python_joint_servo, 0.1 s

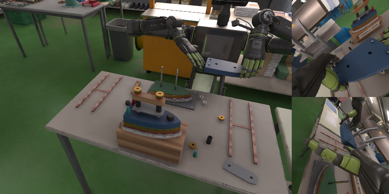R joints 107 61 -77 127 101 -65 6, 382 -128 179, 19 2 -98, 45 89 10, 96, tips 123 21 42, 34 139 102, 5 149 106, -17 145 97, -38 124 84. L joints 111 41 -71 117 83 -101 75, 422 119 228, 1 -4 -100, -100 1 -1, 64, tips 15 -8 125, 21 -88 125, 4 -84 125, -13 -81 122, -28 -83 109. Torso joints 235. Base. Camera 1235 -45 667, -72 -26 -64, -34 94 0
right.servo_j([1.876, 1.063, -1.337, 2.217, 1.764, -1.142, 0.104])
right.gripper.move(0.096)
right.move_thumb(0.123, 0.021, 0.042)
right.move_index(0.034, 0.139, 0.102)
right.move_middle(0.005, 0.149, 0.106)
right.move_ring(-0.017, 0.145, 0.097)
right.move_little(-0.038, 0.124, 0.084)
left.servo_j([1.937, 0.707, -1.231, 2.046, 1.449, -1.768, 1.307])
left.gripper.move(0.064)
left.move_thumb(0.015, -0.008, 0.125)
left.move_index(0.021, -0.088, 0.125)
left.move_middle(0.004, -0.084, 0.125)
left.move_ring(-0.013, -0.081, 0.122)
left.move_little(-0.028, -0.083, 0.109)
torso.move(0.235)
base.move(0.000, 0.000, 0.000)

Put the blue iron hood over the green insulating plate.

right.servo_j([1.883, 1.089, -1.324, 2.199, 1.802, -1.163, 0.052])
right.move_index(0.036, 0.140, 0.100)
left.servo_j([1.981, 0.672, -1.265, 2.025, 1.469, -1.758, 1.336])
left.gripper.move(0.049)
left.move_thumb(0.018, -0.022, 0.125)
left.move_index(0.021, -0.076, 0.125)
